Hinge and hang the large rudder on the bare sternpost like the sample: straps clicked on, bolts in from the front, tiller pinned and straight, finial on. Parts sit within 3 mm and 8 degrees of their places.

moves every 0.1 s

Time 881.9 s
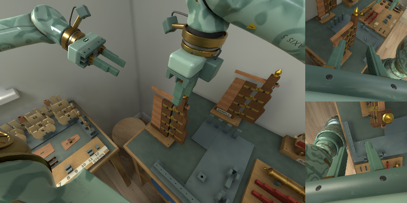C546 R517561308493600506568500573036e579532272 L475557337585548479477499403041e377535296

hold
hold
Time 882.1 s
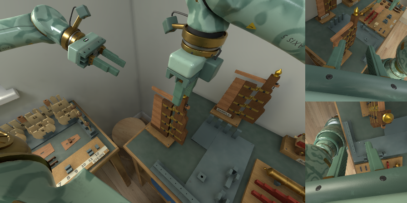C546 R517561308493600506568500573036e579532272 L475557337585548479477499403041e377535296

done
